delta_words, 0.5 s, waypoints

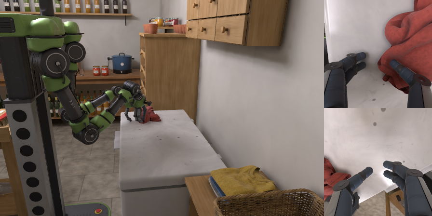R -120 533 1348, 7 99 7, -44 10 -89, 22, tips 0 -20 145, 12 19 146, -12 19 146. L -190 611 1565, 19 98 6, 94 -20 26, 51, tips 0 35 145, 12 -33 146, -12 -33 146. Base. Camera 1484, 0 32 95, 100 -1 0

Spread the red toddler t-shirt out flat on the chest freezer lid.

R right 0t500500500i500500500m500500501 L right 12 down 2 away 3 tipaway 2 tipright 6 close 17t500490500i500508500m500508500 B500500500
